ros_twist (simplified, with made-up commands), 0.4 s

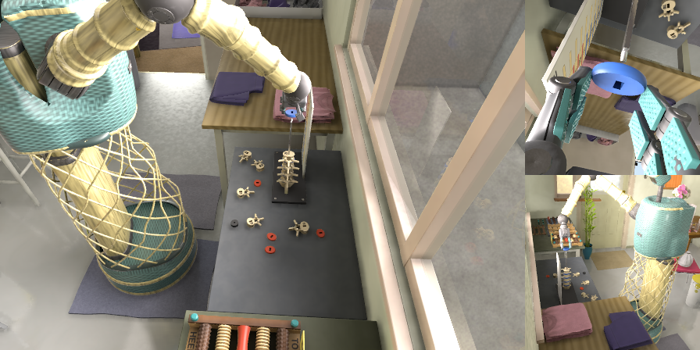R 771 -213 443, 15 62 -77, -97 24 0, 51. Base. Camera 462 -1223 1171, 13 68 -72, 98 -19 0

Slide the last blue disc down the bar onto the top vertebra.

twist: {linear: {x: -0.001, y: 0.000, z: -0.062}, angular: {x: 0.00, y: 0.00, z: 0.00}}
gripper: {position: 0.047}
cmd_vel: {linear: {x: 0.000, y: 0.000}, angular: {z: 0.000}}
